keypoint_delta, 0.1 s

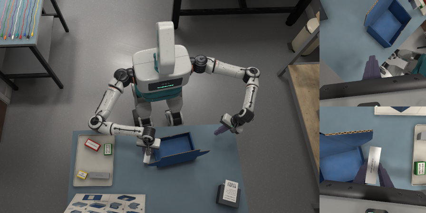R -34 1529 338, -3 99 -16, -99 -1 15, 35. L 381 1483 451, -41 91 -10, -82 -33 47, 0. Base. Camera 1654, 2 92 39, 100 -2 0

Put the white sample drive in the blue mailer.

R535500505473500508542500491 L500500500 B500500500
